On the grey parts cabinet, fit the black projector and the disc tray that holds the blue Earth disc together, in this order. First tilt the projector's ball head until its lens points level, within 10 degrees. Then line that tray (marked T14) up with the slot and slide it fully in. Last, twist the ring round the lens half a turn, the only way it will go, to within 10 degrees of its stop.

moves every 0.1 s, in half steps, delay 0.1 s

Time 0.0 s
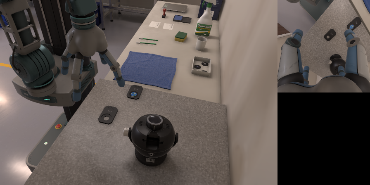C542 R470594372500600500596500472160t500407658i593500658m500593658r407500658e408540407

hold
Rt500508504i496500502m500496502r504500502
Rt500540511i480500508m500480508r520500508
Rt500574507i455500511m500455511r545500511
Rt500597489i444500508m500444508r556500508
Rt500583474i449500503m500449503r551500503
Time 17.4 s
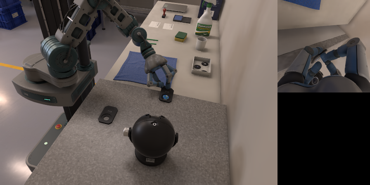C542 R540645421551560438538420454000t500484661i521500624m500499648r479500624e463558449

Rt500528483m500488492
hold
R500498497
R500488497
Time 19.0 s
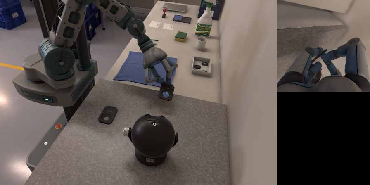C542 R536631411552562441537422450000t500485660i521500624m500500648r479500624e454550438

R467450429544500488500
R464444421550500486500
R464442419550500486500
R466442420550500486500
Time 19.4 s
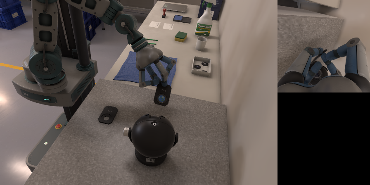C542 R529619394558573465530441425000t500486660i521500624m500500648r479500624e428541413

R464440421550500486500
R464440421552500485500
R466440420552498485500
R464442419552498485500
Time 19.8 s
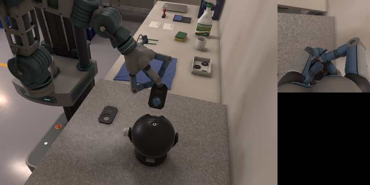C542 R523608381565575489525465409000t500486660i521500624m500501648r479500624e414541405

R464444419550500486500
R464444419550500486500
R466446420550498483500
R470454422550498483500
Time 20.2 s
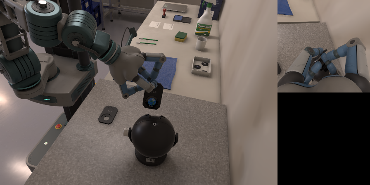C542 R516596365573567515522497403000t500486660i521500624m500501648r479500624e411543392

R477462429547498486500
R498480446531498491500
R519496462
R528502481
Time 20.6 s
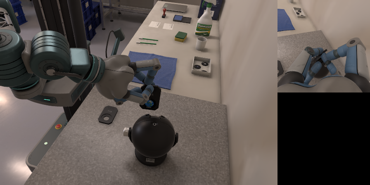C542 R514589351577555532524521405000t500486660i521500624m500501648r479500624e417553370

R524504489
R512502493
hold
hold
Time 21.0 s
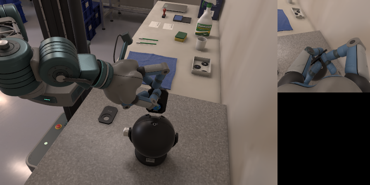C542 R518589350577555532524522405000t500486660i521500624m500501648r479500624e421555368

hold
R500502500500502500500
R499504498500502497500
R499506498500502497500
R499508498
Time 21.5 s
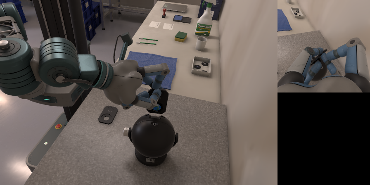C542 R518590350578554532524522405000t500486660i521500624m500501648r479500624e420555368

R500508500
R500508500
R499506498
R499504498
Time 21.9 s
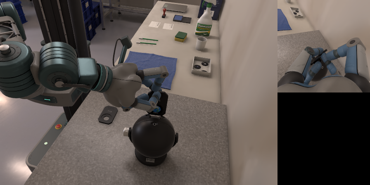C542 R518591349578554531523521405000t500486660i521500624m500501648r479500624e419555369

R500504497
R499506496
hold
R498508497
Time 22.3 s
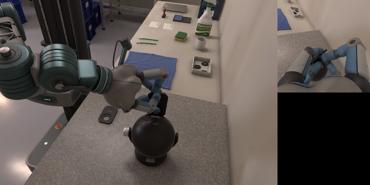C542 R518592349578553531523521405000t500486660i521500624m500501648r479500624e420555368

R499510498
R500510497
R499508498
R499510498
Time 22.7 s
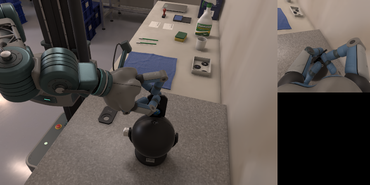C542 R518594349578554532523522405000t500486660i521500624m500501648r479500624e419555368

R500510500
R500512500
R500512500
R499512498
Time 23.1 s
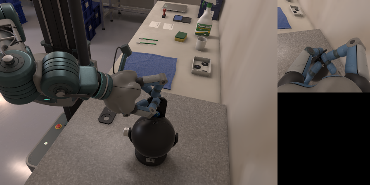C542 R518596349578553532523522405000t500486660i521500624m500501648r479500624e419555368

R499512498
R499510498
R500510500
R500510500
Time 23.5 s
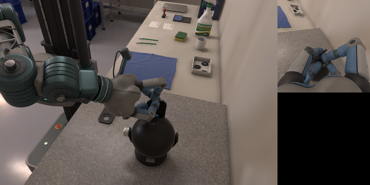C542 R517599348578554531523522405000t500486660i521500624m500501648r479500624e419555368

R500510500
R500510500
R500512500
R499512498
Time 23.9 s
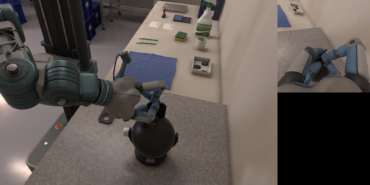C542 R518601348578554531523521405000t500486660i521500624m500501648r479500624e419556368

R499510498
R500510500
R500510500
R500510500
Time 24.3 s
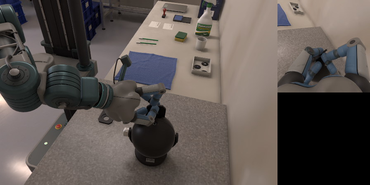C542 R517603348578554531523521405000t500486660i521500624m500501648r479500624e419556368

R499510498
R499512498
R500510500
R500508500
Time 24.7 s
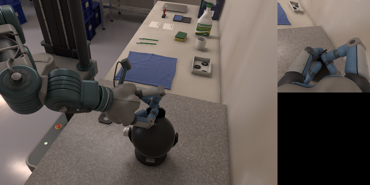C542 R517606348578554531523521405000t500486660i521500624m500501648r479500624e419556367

hold
hold
R500500500
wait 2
Rt500490498m500503503
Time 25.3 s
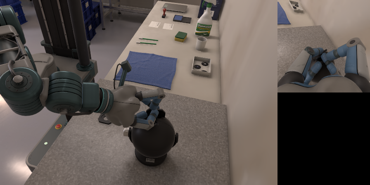C542 R518607348578554531523521405000t500486660i521500624m500501648r479500624e419556367

Rm500505504
Rt500490498m500507506
Rt500490497m500508505
Rt500487499m500500501
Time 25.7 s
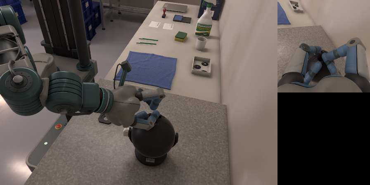C542 R518607348578554531523521405011t500475658i521500624m500505653r479500624e419556367

Rt500483500m500496498
Rt500488501
Rt500494501
Rt500499500m500498499
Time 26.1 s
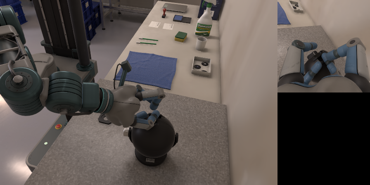C542 R518607348578554531523522405025t500458657i521500624m500502651r479500624e419556367

hold
Rt500501500m500499500
hold
R500498500
R497490500
R496480501
R491472502
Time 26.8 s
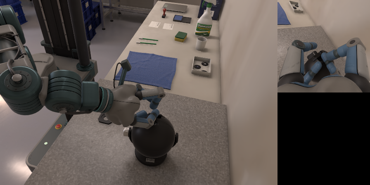C542 R517605348578554531523521405024t500459658i521500624m500502652r479500624e419556367

R488468504497500500500
R485480514478504502500
R484500525455506504500
R480512536444506506500
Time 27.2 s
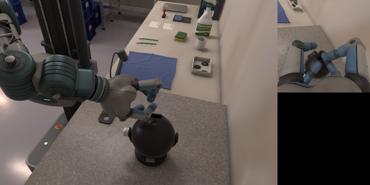C542 R515601349579557524521511403024t500459658i521500624m500502652r479500624e416552372

R477522536439508507500
R477528536438508508500
R477526536438508508500
R482528532441508508500
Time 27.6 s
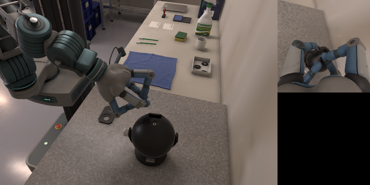C542 R510607357577563489517464408024t500459658i521500624m500502652r479500624e402541397

R487528528441508508500
R492528526439508507500
R496530524439510507500
R499530518438510508500e561500506
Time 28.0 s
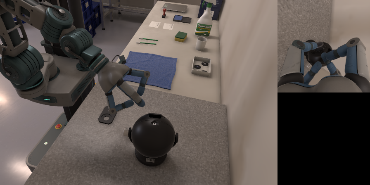C542 R508613362572556459514430430024t500459658i521500624m500502652r479500624e401540405

R507528515438508508500e597506511
R509526511438508505500e630522533
R515526513438508505500
R517526512438508505500e643572579
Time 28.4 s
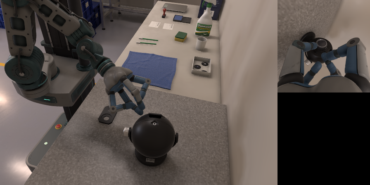C542 R509618363567535435516407466024t500459658i521500624m500502652r479500624e425544411

R517526512440506504500
R507524509451506503500
R510518510466504501500
R506510505480502500500
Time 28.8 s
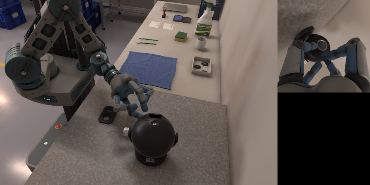C542 R511622365564514424518402497024t500459658i521500624m500502652r479500624e443557422

hold
hold
hold
Rm500512506
Rm500507500
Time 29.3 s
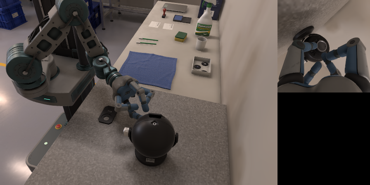C542 R512622365563509423518402503024t500459658i521500624m500502652r479500624e448563425

Rm500507500
Rm500507500
Rm500508501
Rm500509501
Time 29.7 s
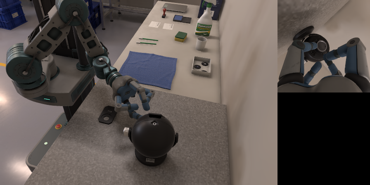C542 R512623365563509423518402503033t500459658i521500624m500511653r479500624e448563425

Rm500510501
Rm500511502
Rm500512502
Rm500512502
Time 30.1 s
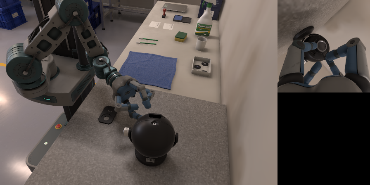C542 R512623365563509423518402503046t500459658i521500624m500524655r479500624e448563425

Rm500512502
Rm500512501
hold
hold
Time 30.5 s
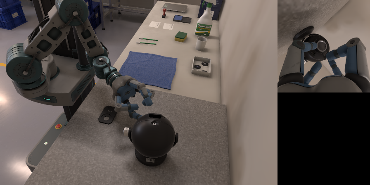C542 R512623365563509423518402503060t500459658i521500624m500538657r479500624e448563425

hold
hold
hold
R504504495
R509508488
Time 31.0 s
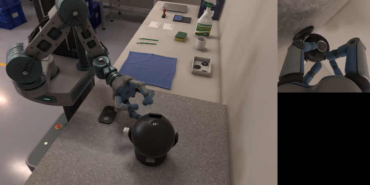C542 R512623365563509423518402503063t500459658i521500624m500541657r479500624e448563425

R515514481
R519518475
R520514477
R518508478
